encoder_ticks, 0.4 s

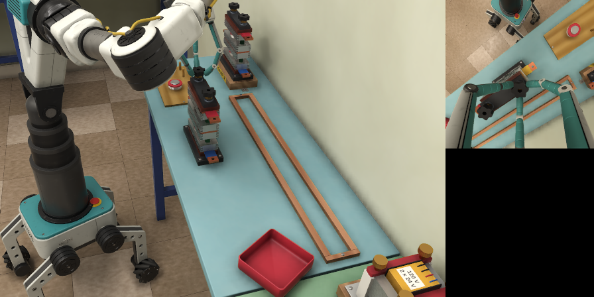R joints 28 103 1 122 -68 102 -152, 334 -368 220, 0 0 -100, 100 7 0, 30, tips 0 -21 199, 19 11 199, -19 11 199. Torso joints 249. Camera -305 -1292 828, 49 62 -61, 80 -60 4
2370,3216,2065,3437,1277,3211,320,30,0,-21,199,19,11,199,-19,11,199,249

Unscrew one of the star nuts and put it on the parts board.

2378,3256,2036,3436,1297,3176,579,34,0,-23,199,20,12,199,-20,11,199,249
